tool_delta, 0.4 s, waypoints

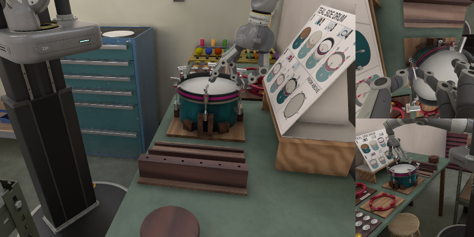R 204 288 797, -15 99 4, -96 -15 24, 1, tips 0 -14 175, 30 95 176, 0 10 178, -30 95 176. Base. Camera 468, -1 47 88, 100 2 0

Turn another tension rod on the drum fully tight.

R500500498500501497505t500498500i500500499m500503501r500500500 B501500500
